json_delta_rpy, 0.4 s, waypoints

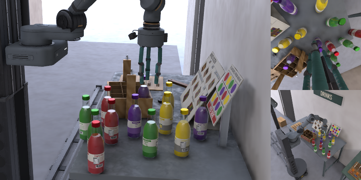R 575 -182 244, -1 1 -100, 20 -98 -1, 50. Base. Camera 660 -1590 660, -9 95 -31, 99 11 3

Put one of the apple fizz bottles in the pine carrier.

{"arm": {"position": {"x": 22.7, "y": -161.3, "z": -30.9}, "rotation": {"roll": -0.2, "pitch": -0.4, "yaw": 0.0}}, "base": {"forward": 0.0, "left": 0.1, "turn_left": 0.0}}
